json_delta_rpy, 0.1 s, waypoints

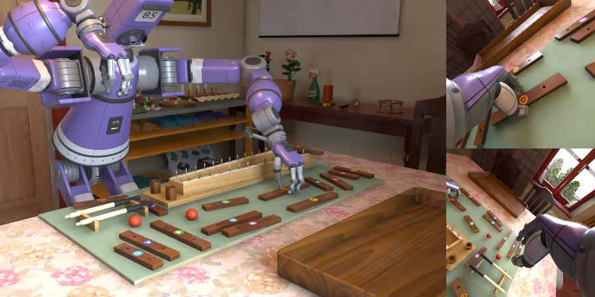R 460 -229 337, 0 0 -100, 98 17 0, 36, tips 15 21 124, 24 72 125, 6 72 125, -10 40 67. L 620 234 26, 0 0 -100, -100 2 0, 25, tips 15 -25 124, 24 -65 125, 7 -65 126, -10 -40 66. Base. Camera 1434 -779 448, -71 66 -23, 68 73 0

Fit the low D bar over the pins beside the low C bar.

{"right": {"position": {"x": 0.4, "y": 0.8, "z": -0.2}, "rotation": {"roll": -0.1, "pitch": -0.3, "yaw": -0.4}, "grip": 0.38, "thumb": {"thumb_x": 0.1, "thumb_y": -0.3, "thumb_z": 0.0}, "index": {"index_x": 0.0, "index_y": 0.7, "index_z": 0.2}, "middle": {"middle_x": 0.0, "middle_y": 0.2, "middle_z": 0.1}, "ring": {"ring_x": 0.0, "ring_y": 0.0, "ring_z": 0.4}}, "left": {"position": {"x": -0.9, "y": 2.2, "z": 30.7}, "rotation": {"roll": 0.0, "pitch": 0.0, "yaw": 4.8}, "grip": 0.09, "thumb": {"thumb_x": 1.1, "thumb_y": -11.6, "thumb_z": -2.5}, "index": {"index_x": -1.1, "index_y": 6.4, "index_z": -1.8}, "middle": {"middle_x": -0.7, "middle_y": 5.5, "middle_z": -2.3}, "ring": {"ring_x": 0.0, "ring_y": 0.0, "ring_z": -5.3}}, "base": {"forward": 0.5, "left": 0.4, "turn_left": 0.0}}
